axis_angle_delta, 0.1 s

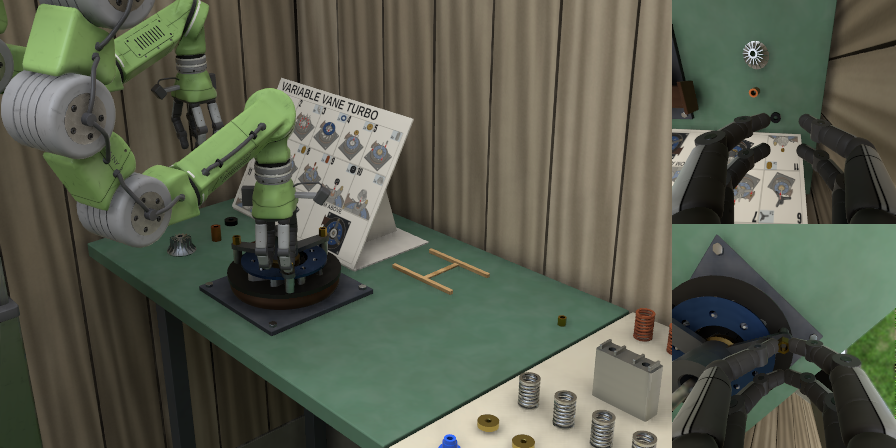R 375 -120 101, 0 0 -100, -71 -70 0, 6, tips 18 -11 146, 18 11 145, -18 5 143, -18 -5 142. L 480 296 186, 0 0 -100, -2 100 0, 29, tips 19 23 147, 18 -22 147, -18 -23 146, -18 23 147. Base. Camera -410 -1287 773, 56 72 -40, 78 -62 -3

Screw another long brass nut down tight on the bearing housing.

right position: 0.9 0.4 0.1; rotation: 0.00 0.00 -1.00 30.5; gripper: 0.0; thumb: 0.0 2.7 -1.5; index: 0.0 -3.7 -2.4; middle: 0.0 -2.9 -1.9; ring: 0.0 2.9 -1.9
left position: 0.0 0.0 0.0; gripper: 2.9; index: 0.0 0.0 0.0; middle: 0.0 0.0 0.0; ring: 0.0 0.0 0.0
base: 0.0 0.0 0.0
